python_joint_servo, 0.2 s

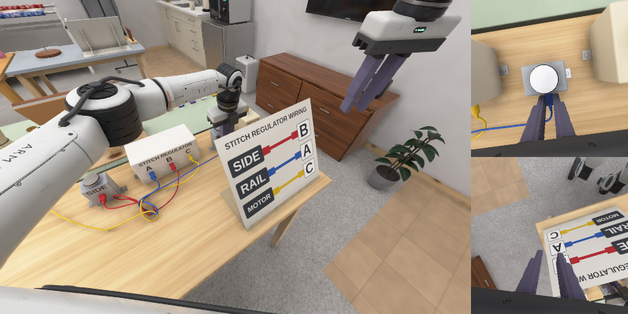R joints 124 37 -108 80 -66 94 -154, 524 -230 1139, 8 2 -100, -24 97 0, 28. L joints 88 3 -98 40 -91 81 78, 630 95 896, 8 7 -99, 64 -77 0, 15. Torso joints 381. Base. Head 6 48. Camera 146 7 1348, 67 7 -74, 11 -99 0
right.servo_j([2.165, 0.640, -1.889, 1.389, -1.158, 1.643, -2.683])
right.gripper.move(0.028)
left.servo_j([1.528, 0.058, -1.718, 0.705, -1.592, 1.421, 1.357])
left.gripper.move(0.015)
torso.move(0.381)
base.move(0.000, 0.000, 0.000)
head.move(0.106, 0.839)

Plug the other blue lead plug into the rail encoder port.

right.servo_j([2.161, 0.634, -1.889, 1.381, -1.158, 1.643, -2.686])
left.servo_j([1.528, 0.051, -1.725, 0.666, -1.613, 1.403, 1.335])
left.gripper.move(0.000)
